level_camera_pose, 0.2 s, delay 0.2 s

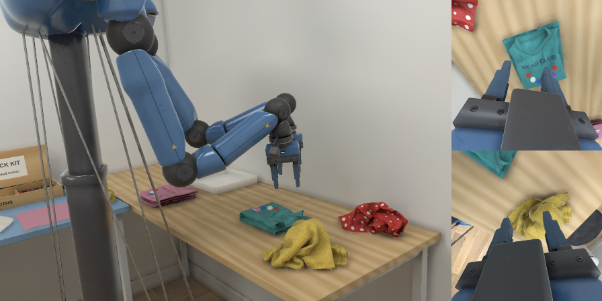R 158 363 1214, 10 99 11, 98 -8 -18, 53. L 190 370 1388, 1 100 -8, -99 0 -12, 53. Base. Camera 1368, -1 20 98, 100 7 0
R539591553510599511598492482053 L547592597501600492401500488053 B500500500

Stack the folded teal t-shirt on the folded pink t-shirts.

R535596560509598515592498462058 L549598600497600496401498515058
